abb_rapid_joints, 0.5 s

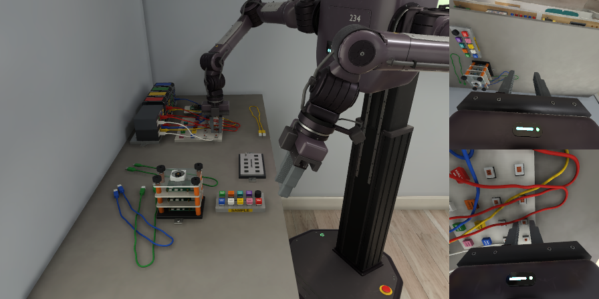R joints 75 85 -108 103 -57 -9 45, 344 -446 26, 0 0 -100, -87 49 0, 22. L joints 94 65 -88 100 -72 -1 97, 555 293 249, 34 -17 -93, 47 88 1, 40. Torso joints 779. Base. Camera 922 760 640, -40 -79 -47, -88 47 -3
T_ROB_R: MoveAbsJ [75.2,85.4,-108.3,103.2,-57.5,-8.5,45.2], vmax, fine, tool0;
T_ROB_R: g_MoveTo 21.9;
T_ROB_L: MoveAbsJ [93.7,65.5,-88.5,100.4,-72.4,-0.7,96.9], vmax, fine, tool0;
T_ROB_L: g_MoveTo 40.2;
Set_torso [779.4];
Set_base [0.0,0.0,0.0];

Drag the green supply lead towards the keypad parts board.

T_ROB_R: MoveAbsJ [78.3,89.2,-104.2,107.5,-64.7,-7.9,46.1], vmax, fine, tool0;
Set_base [0.1,-0.1,0.0];
